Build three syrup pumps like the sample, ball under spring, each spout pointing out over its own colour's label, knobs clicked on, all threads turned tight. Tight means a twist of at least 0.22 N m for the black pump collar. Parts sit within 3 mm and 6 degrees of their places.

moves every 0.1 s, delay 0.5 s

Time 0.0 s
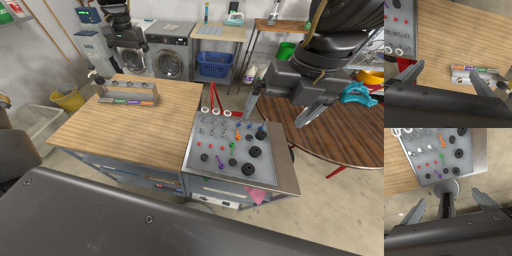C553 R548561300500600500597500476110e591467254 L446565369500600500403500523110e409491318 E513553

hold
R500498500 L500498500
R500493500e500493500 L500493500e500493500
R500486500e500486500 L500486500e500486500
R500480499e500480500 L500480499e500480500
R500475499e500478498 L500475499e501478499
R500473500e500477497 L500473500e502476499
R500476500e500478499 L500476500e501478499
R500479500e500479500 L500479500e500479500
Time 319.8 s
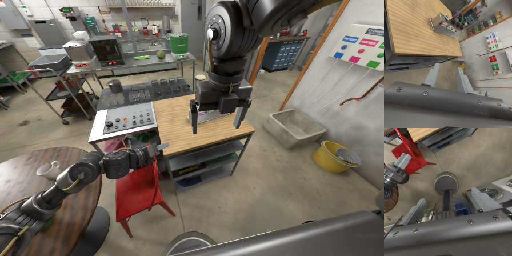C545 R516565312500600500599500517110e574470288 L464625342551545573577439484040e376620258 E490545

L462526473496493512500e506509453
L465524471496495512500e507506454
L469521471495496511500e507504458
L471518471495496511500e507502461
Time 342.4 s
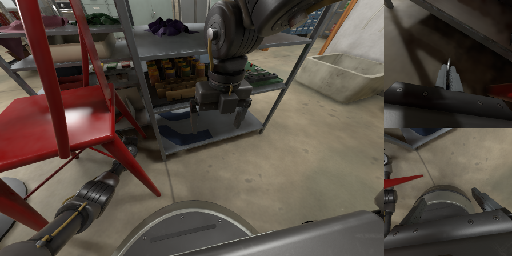C545 R516565312500600500599500517110e574470288 L387674390449566556574500567009e414624284 E490545

hold
hold
L502499490500502500500
L503499480500505500500
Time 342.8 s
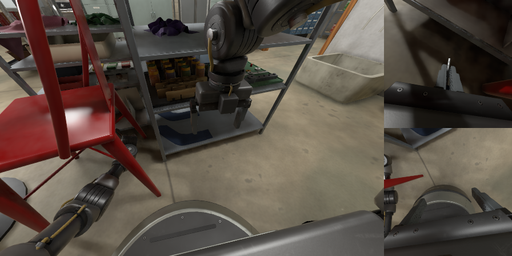C545 R516565312500600500599500517110e574470288 L387672389449566556574500567009e414625283 E490545

L504501471501507501500
L505500467501508501500
L505500464501509501500
L505499464502509501500e473512456
L505499465502509501500e473508458
L506500465501509501500
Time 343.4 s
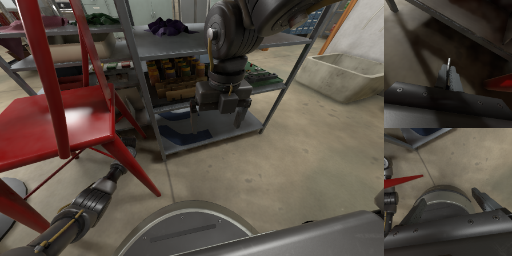C545 R516565312500600500599500517110e574470288 L388672384452565558577500564009e409630274 E490545

L506500464501509500500
L506499463501508500500
L506499462500507500500
L507499462500507500500e487499461
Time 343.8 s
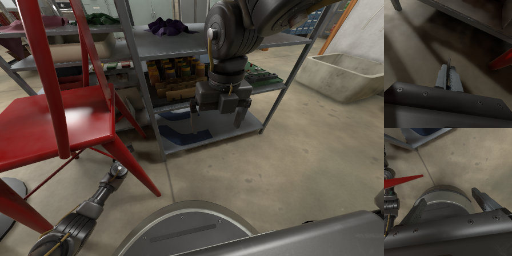C545 R516565312500600500599500517110e574470288 L391671369459563566585500553009e398636255 E490545

L507499461500506500500e488498461
L508499460499505500500e487495462
L508499460498505499500e486493464
L508498459498505499500
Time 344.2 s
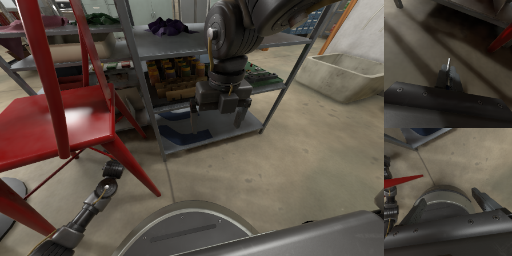C545 R516565312500600500599500517110e574470288 L393671353467562571590500543009e390637238 E490545

L508496460498505500500
L509494460498505500500
L509491461497505499500
L510489462496506498500
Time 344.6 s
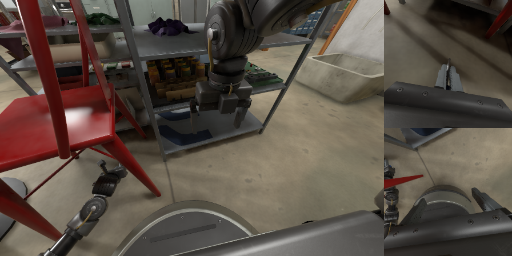C545 R516565312500600500599500517110e574470288 L396671336473563573594500535009e385635222 E490545

L510487463495506499500e482479475
L510485463494505499500e485480477
L509487468495504499500e485480483
L507490476496504499500e485481489
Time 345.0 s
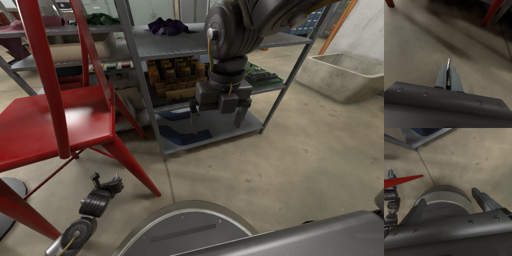C545 R516565312500600500599500517110e574470288 L400668319479565573596500528009e378629208 E490545

L504494486e490488495
L502497493
L501499497
hold
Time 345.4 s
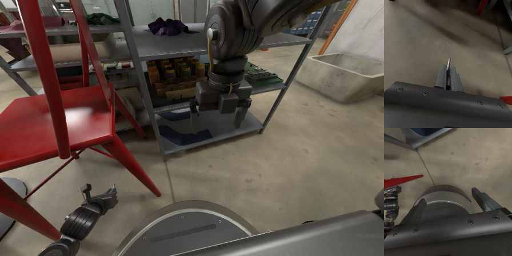C545 R516565312500600500599500517110e574470288 L404663303486571569598500520009e371620199 E490545

hold
hold
B496500500
B483500500
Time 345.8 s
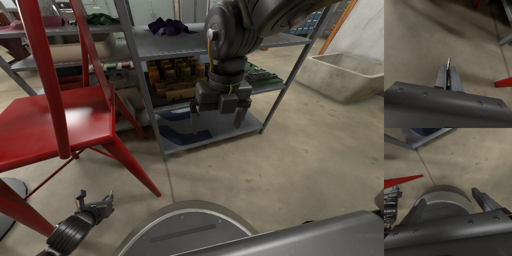C545 R516565312500600500599500517110e574470288 L406661298488573568599500517009e369618196 E490545

B467500500
B458500500
B459500500
B468500500
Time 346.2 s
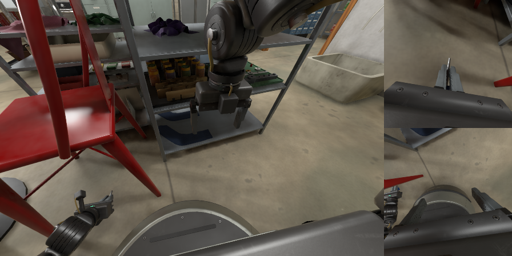C545 R516565312500600500599500517110e574470288 L406661298488573567599500517009e369618196 E490545

B484500500
hold
hold
hold
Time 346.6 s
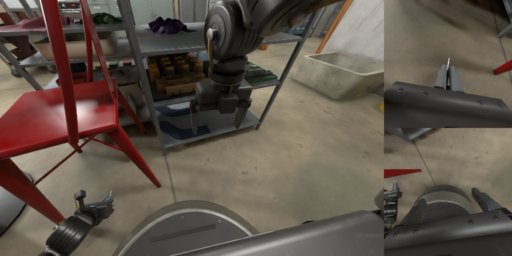C545 R516565312500600500599500517110e574470288 L406660298488573568599500517009e369618197 E490545

hold
hold
R500498500 L500498500
R500496500e500496500 L500495500e500496500
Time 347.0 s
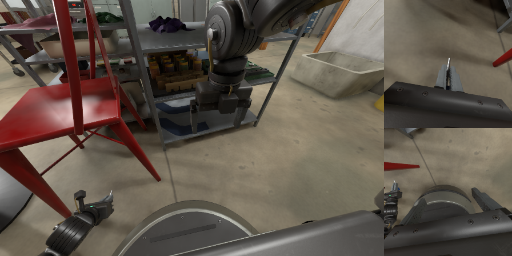C545 R516565312500600500599500517110e574470288 L406660298488573568599500517009e369618196 E490545

R500492500e500492500 L500492500e501492500
R500489500e500488501 L500489500e501488499
R500486500e500485501 L500486500e500485500
R500483500e500482500 L500482500e500482500
R500479500e500480500 L500479500e500480500
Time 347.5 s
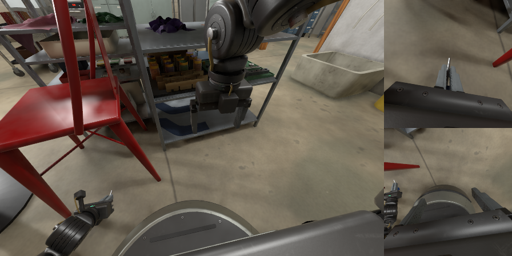C545 R516564312500600500599500517110e574470288 L406660298488573568599500517009e369617197 E490545

R500477500e501478499 L500477500e498478501
R500474500e501478497 L500474500e496476503
R500475500e501478498 L500475500e497476502
R500477500e500478499 L500477500e499478501
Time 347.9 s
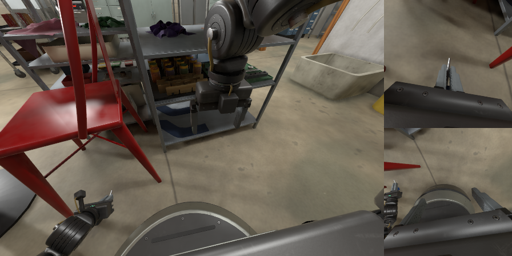C545 R516565312500600500599500517110e574470288 L406660298488573568599500517009e369617197 E490545

R500479500e500479500 L500479500e500479500
R500479500e500479500 L500479500e500479500
R501480500e500479500 L500480500e500479500
R501479500e500479500 L500479500e500479500
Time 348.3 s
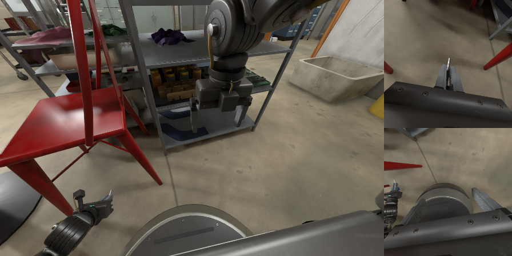C545 R516563312500600500599500517110e575470287 L406659298488573568599500517009e368617197 E490545

R500480500e500479501 L500479500e501480500
R500479500e500479501 L500478500e500479500
R500478500e500478500 L500478500e499478501
R500478500e500478500 L500478500e500478500
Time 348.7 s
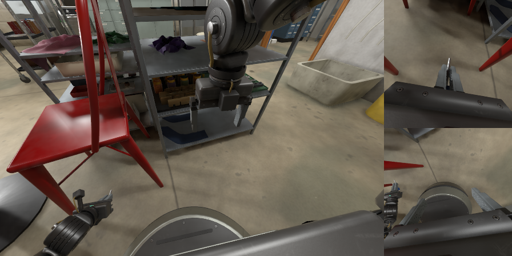C545 R516563312500600500599500517110e575470287 L406659298488573568599500517009e368617197 E490545

R500478500e500478500 L500478500e500478500
R500479500e500479500 L500479500e500479500
R500479500e500479500 L500479500e500479500
R500480500e500479500 L500480500e501480500
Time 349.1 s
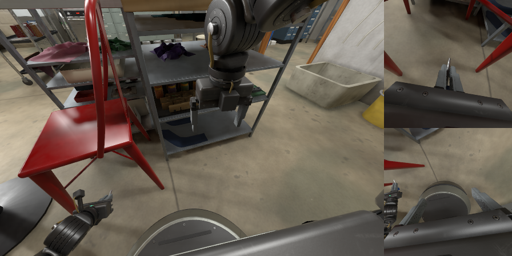C545 R516563312500600500599500517110e575470287 L406659298488573568599500517009e368617197 E490545

R500480500e500479501 L500480500e501479500
R500478500e500479500 L500478500e499478500
R500478500e500479499 L500477500e499478500
R500479499e500479499 L500478500e500479500
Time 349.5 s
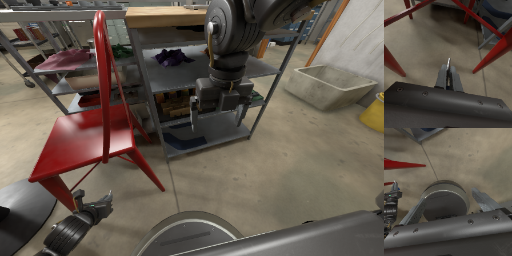C545 R516563312500600500599500517110e575470287 L406659298488573568599500517009e368617197 E490545

R500480499e500479500 L500480500e500479500
R500480500e500479501 L500480500e501480500
R500478500e500479500 L500478500e500478500
R500479500e500479500 L500479500e500479500
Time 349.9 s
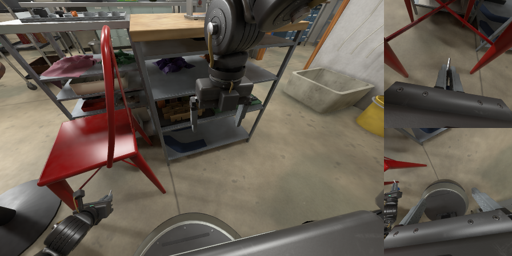C545 R516563313500600500599500517110e575470287 L406658298488573568599500517009e368616197 E490545

R500479500e500479500 L500480500e500479500
R501479500e500479500 L500479500e500479500
R501478500e500479500 L500478500e500478500
R500478500e500478500 L500477500e500478500
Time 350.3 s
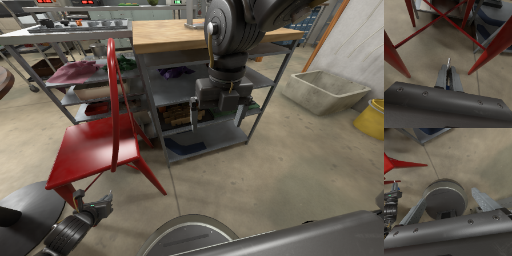C545 R516563312500600500599500517110e575470287 L406659298488573568599500517009e368617197 E490545

R500479500e500478501 L500478500e500478500
R500478500e500478500 L500478500e500478500
R500478500e500478500 L500478500e500479500
R500478500e500479500 L500478500e500479500
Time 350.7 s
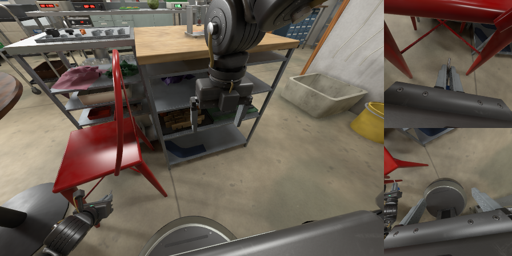C545 R517563312500600500599500517110e575470287 L406659298488573568599500517009e368617197 E490545

R500479500e500479500 L500479500e500479500
R500479500e500479500 L500478500e500478500
R500479500e500479500 L500479500e500479500
R500480500e500479501 L500480500e501480500
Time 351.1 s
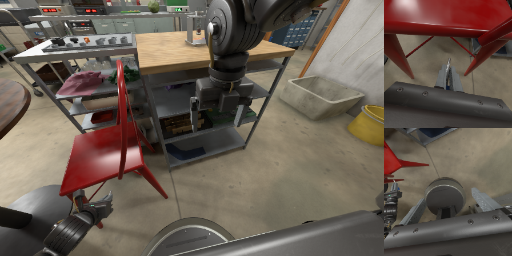C545 R516563312500600500599500517110e575470287 L406659298488573568599500517009e368617197 E490545

R500480500e500479501 L501481500e501480500
R500481500e499479501 L501481500e502480499
R500484500e499480502 L500483500e504481497
R500487500e499484503 L500486500e503485497
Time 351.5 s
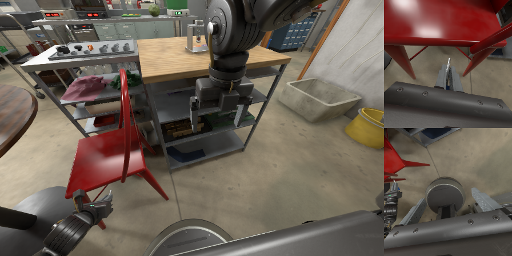C545 R516563312500600500599500517110e575470287 L406659298488573568599500517009e368617197 E490545

R500490500e500489501 L500490500e501489499
R500494500e500494500 L500494499e500494500
hold
R500498500
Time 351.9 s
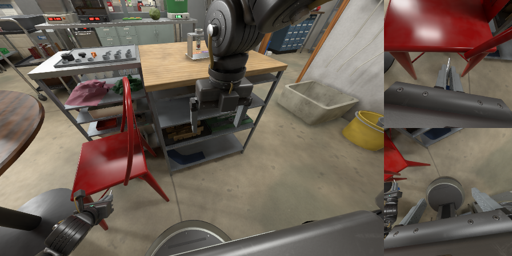C545 R516564312500600500599500517110e574470288 L406660298488573568599500517009e369617197 E490545

L500499500
hold
hold
hold
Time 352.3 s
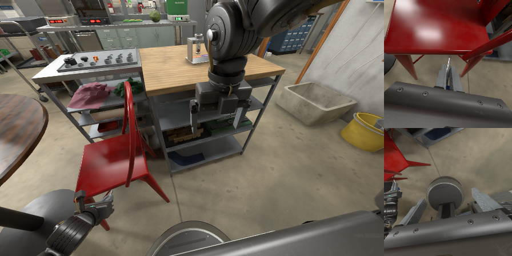C545 R516565312500600500599500517110e574470288 L406661298488573568599500517009e369618196 E490545

R500498500 L500498500
R501495500e500495500 L500495500e500495500
R501492500e500491500 L500491500e501491500
R500489500e500488501 L500488500e501488499
R500486500e500486501 L500486500e501486500
R500482500e500482500 L500483500e500482500
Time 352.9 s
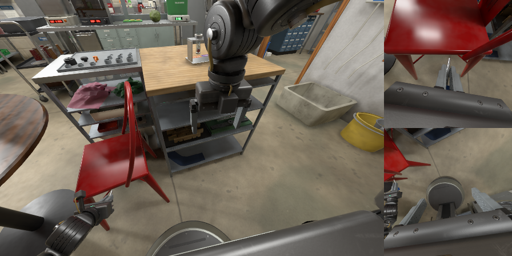C545 R516565312500600500599500517110e574470288 L406660298488573568599500517009e369617197 E490545

R500479500e500479500 L500479500e500479500
R500477499e500478499 L500476500e499477501
R500474500e501477498 L501473500e496476502
R500474500e501478497 L501474500e496476503
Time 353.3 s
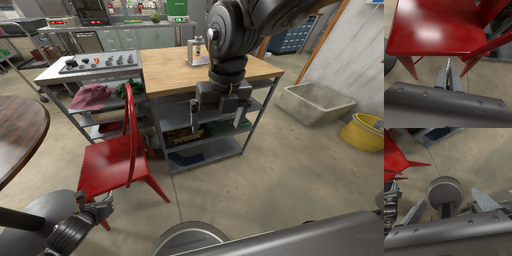C545 R516565312500600500599500517110e574469288 L406660298488573568599500517009e369617196 E490545

R500476500e501478499 L500477500e498477501
R500478500e500478500 L500478500e499478500
R500479500e500478500 L500478500e500478500
R500479500e500479500 L500478500e500479500
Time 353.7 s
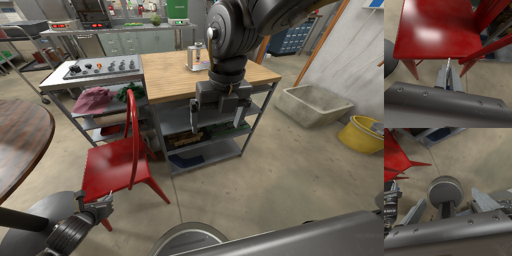C545 R516564312500600500599500517110e575469287 L406660298488573568599500517009e368616197 E490545

R501478500e500479500 L500479500e499479500
R501479500e500479500 L500480500e500479500
R500479500e500479500 L500479500e500479500
R500480500e500479500 L500479500e501479499
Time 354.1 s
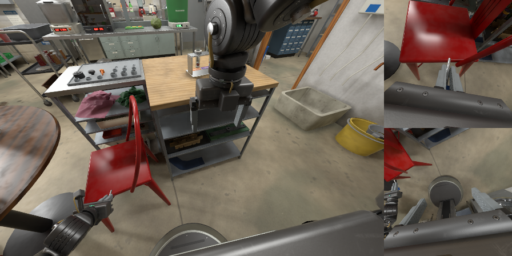C545 R516563312500600500599500517110e575469287 L406659298488573568599500517009e368616197 E490545

R500478500e500478500 L500477500e500478500
R500477499e500478499 L500477500e499477501
R500478500e500478500 L500478500e499478501
R500479500e500479500 L500479500e500479500
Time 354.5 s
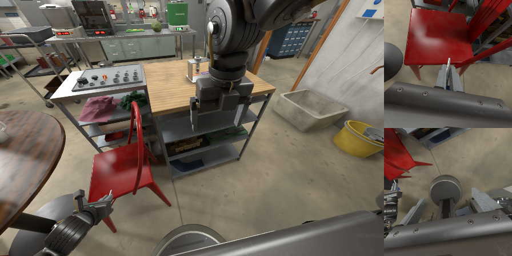C545 R517563312500600500599500517110e575469287 L406659298488573568599500517009e368616197 E490545

R500480500e500479501 L500479500e501480499
R500480500e500479501 L500479500e501480499
R500479500e500479501 L500479500e501479500
R500478500e500479499 L500478500e499478501
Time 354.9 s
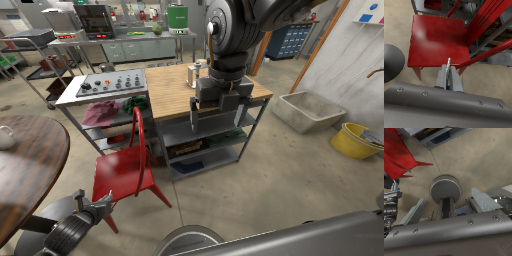C545 R516563312500600500599500517110e575469287 L406659298488573568599500517009e368615197 E490545

R500478500e500479499 L500478500e499478501
R501479500e500479500 L500479500e500479500
R501480500e500479501 L500480500e501479500
R500479500e500479500 L500478500e500478500
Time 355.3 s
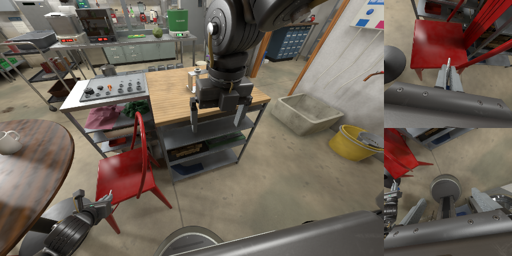C545 R516563312500600500599500517110e575469287 L406659298488573568599500517009e368616197 E490545

R500478500e500479500 L500478500e500479500
R500479500e500479500 L500480500e501480500
R500479499e500479500 L501480499e500479500
R500479500e500478500 L501478500e499478500
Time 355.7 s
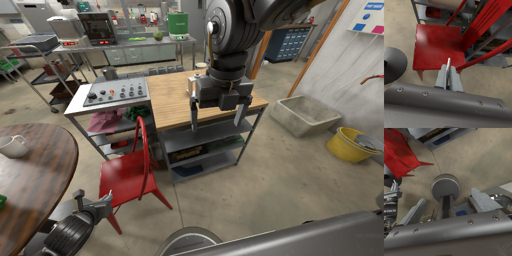C545 R516563312500600500599500517110e575469287 L406659298488573568599500517009e368616197 E490545

R500478500e500478500 L500477500e499478500
R500478500e500478500 L500478500e500479500
R500479500e500478500 L500479500e500479500
R501479500e500479500 L500478500e500479500
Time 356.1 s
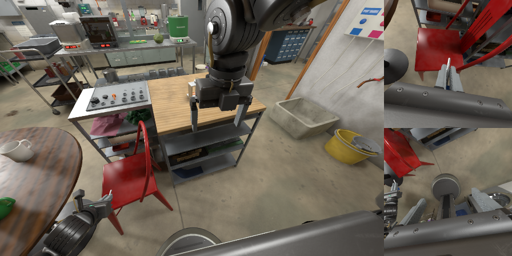C545 R516563312500600500599500517110e575469287 L406659298488573568599500517009e368616197 E490545

R501479500e500479500 L500479500e500479500
R500478500e500479500 L500478500e499478500
R500479500e500479500 L500479500e500479500
R500480500e500479500 L500479500e501479500
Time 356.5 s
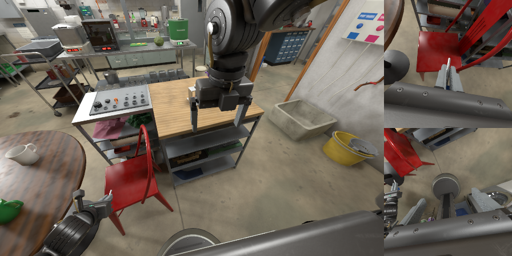C545 R516563312500600500599500517110e575469287 L406659298488573568599500517009e368616197 E490545

R500479500e500479500 L500479500e500479500
R500479500e500479500 L500479500e500479500
R500480500e500479501 L500481500e501480499
R500484499e499480503 L500484500e504482498
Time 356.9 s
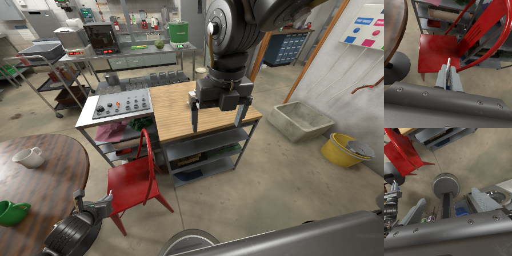C545 R516563312500600500599500517110e575469287 L406659298488573568599500517009e368615197 E490545

R500487500e499483503 L500487500e504485497
R500491500e499489502 L501491499e502490498
R500495500e500494500 L501494499e500495500
L500497500e500498500
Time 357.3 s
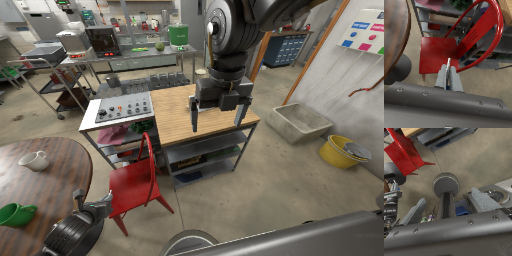C545 R516563313500600500599500517110e575469287 L406659298488573568599500517009e368616197 E490545

Le499499500
hold
R501499500
hold
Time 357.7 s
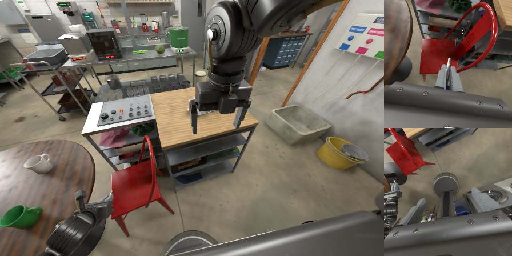C545 R516565312500600500599500517110e574470288 L406661298488573568599500517009e369618196 E490545

R500498500
R500494500e500495500 L501494500e500495500
R500487500e500487500 L500486500e500487500
R500479500e501480499 L500478500e498479501
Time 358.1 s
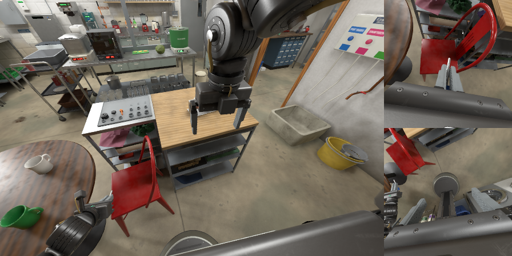C545 R516565312500600500599500517110e574470288 L406661298488573568599500517009e369618196 E490545

R500473499e501477497 L500474499e495475503
R500474499e501478498 L500474499e496476502
R500477500e501479499 L500477500e498478501
R501480500e500480500 L500480500e500480500
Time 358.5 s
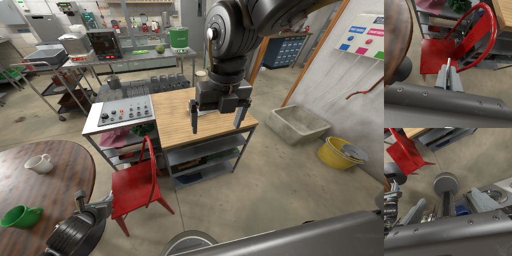C545 R516565312500600500599500517110e574469288 L406660298488573568599500517009e369617196 E490545

R501481501e500479500 L500480501e501480500
R500482500e499480502 L500482500e502481499
R500486500e498481504 L500486500e505483497
Le504491498
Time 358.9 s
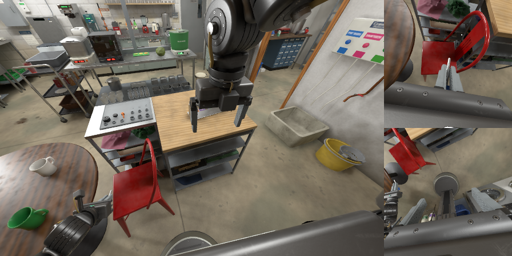C545 R516563312500600500599500517110e575469287 L406659298488573568599500517009e368616197 E490545

hold
L501500500
hold
hold
